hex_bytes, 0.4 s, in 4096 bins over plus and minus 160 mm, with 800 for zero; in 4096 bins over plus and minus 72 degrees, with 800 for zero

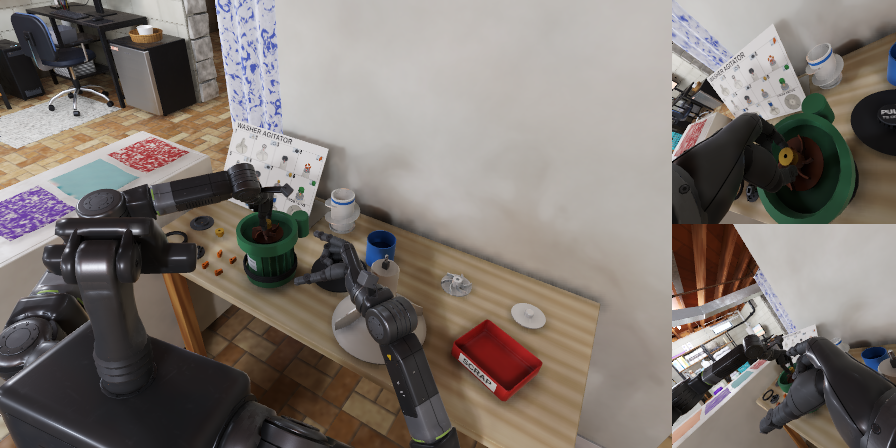R -44 582 654, -91 20 35, 29 -28 91, 72, tips 15 -12 123, 15 106 124, 6 44 74, -10 40 67, -21 39 60. L -186 729 966, -1 100 0, -12 0 -99, 16, tips 15 -25 124, 16 -67 125, 6 -45 63, -9 -42 56, -22 -42 51. Base. Camera 928, 1 61 80, 100 -2 0

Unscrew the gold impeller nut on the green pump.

80280080680080080040D8008008008008008008008008008008008008008008007F67FE8037FE7FBC75C9E8008008008027E280180180084E7F380C8357FF81782C800800800
